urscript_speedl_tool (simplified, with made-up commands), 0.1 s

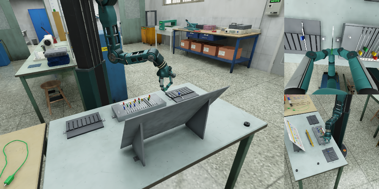R 122 466 923, 1 100 -1, -100 1 0, 2, tips 0 -9 152, 9 5 151, -7 4 151. Base. Camera 1375, -3 48 88, 100 6 0

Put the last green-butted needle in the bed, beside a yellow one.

speedl(in_tool([0.121, 0.247, 0.002, -0.06, -0.04, 0.14]), a=5)
rq_move(255)
set_thumb([0.000, 0.000, 0.000])
set_index([-0.001, -0.011, 0.000])
set_middle([0.000, 0.000, 0.000])
set_base([0.000, 0.000, 0.00])
